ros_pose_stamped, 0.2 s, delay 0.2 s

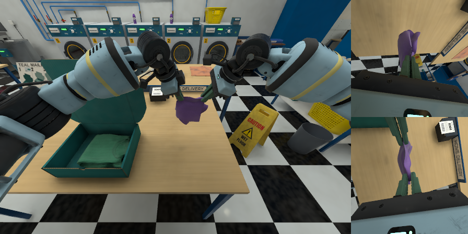R 590 -116 258, 32 40 -86, 94 0 35, 10. L 594 -21 258, 31 -37 -88, 94 0 34, 3. Base. Head 0 42. Camera 191 0 513, 74 0 -67, 0 -100 0
right_pose: {position: {x: 0.5903, y: -0.1165, z: 0.2584}, orientation: {x: -0.657, y: -0.706, z: -0.264, w: 0.020}}
right_gripper: {position: 0.0101}
left_pose: {position: {x: 0.5941, y: -0.0206, z: 0.2579}, orientation: {x: 0.709, y: 0.660, z: -0.011, w: 0.249}}
left_gripper: {position: 0.0026}
base: {forward: 0.0000, left: 0.0000, turn_left: 0.000}
head: {pan: -0.001, tilt: 0.734}

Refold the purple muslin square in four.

right_pose: {position: {x: 0.6201, y: -0.1211, z: 0.2281}, orientation: {x: -0.649, y: -0.706, z: -0.282, w: 0.001}}
right_gripper: {position: 0.0009}
left_pose: {position: {x: 0.6229, y: -0.0253, z: 0.2273}, orientation: {x: 0.708, y: 0.652, z: 0.010, w: 0.271}}
left_gripper: {position: 0.0000}
base: {forward: 0.0000, left: 0.0002, turn_left: 0.000}
